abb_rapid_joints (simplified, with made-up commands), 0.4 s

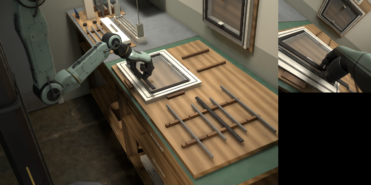R joints -16 -10 122 -11 -75 15, 497 101 102, 3 -2 -100, 100 1 3, 11, tips 19 40 149, 31 70 150, 9 71 150, -13 52 68. Torso joints 779. Base. Camera 39 -1225 979, 25 78 -57, 92 -37 -10
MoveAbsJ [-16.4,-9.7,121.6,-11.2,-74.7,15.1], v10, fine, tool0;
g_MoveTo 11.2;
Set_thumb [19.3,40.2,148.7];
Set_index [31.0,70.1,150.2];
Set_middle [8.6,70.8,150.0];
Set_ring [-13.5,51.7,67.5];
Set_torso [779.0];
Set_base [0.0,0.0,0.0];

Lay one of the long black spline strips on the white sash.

MoveAbsJ [-22.1,-9.7,118.3,-14.3,-72.6,21.3], v100, fine, tool0;
g_MoveTo 0.0;
Set_thumb [20.5,52.9,145.5];
Set_index [29.7,64.0,148.1];
Set_middle [8.1,65.3,147.4];
Set_ring [-13.5,51.8,67.6];
Set_base [-0.1,0.0,0.0];
